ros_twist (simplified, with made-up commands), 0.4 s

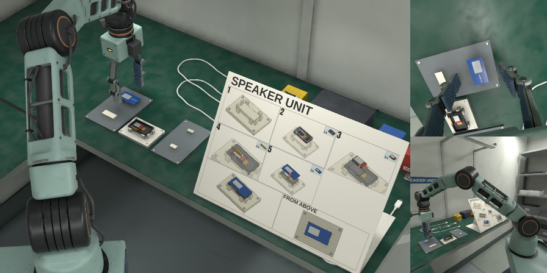R 631 -96 45, 0 0 -100, 77 -64 0, 76. Base. Camera -817 -243 1179, 74 -3 -67, -6 -100 -2

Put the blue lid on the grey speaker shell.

twist: {linear: {x: -0.003, y: 0.000, z: -0.029}, angular: {x: 0.00, y: 0.00, z: 0.00}}
gripper: {position: 0.046}
cmd_vel: {linear: {x: 0.000, y: 0.000}, angular: {z: 0.000}}
